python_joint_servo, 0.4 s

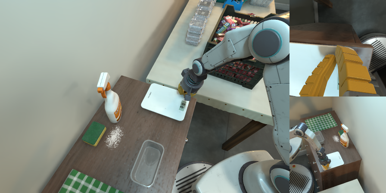R joints -2 41 110 17 30, 518 15 25, 21 1 -98, -46 -88 -10, 0. Torso joints 511. Camera 158 366 668, 54 -20 -82, -38 -93 -2
arm.servo_j([-0.032, 0.723, 1.913, 0.299, 0.517])
arm.gripper.move(0.000)
torso.move(0.511)

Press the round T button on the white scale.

arm.servo_j([-0.032, 0.669, 1.909, 0.356, 0.517])
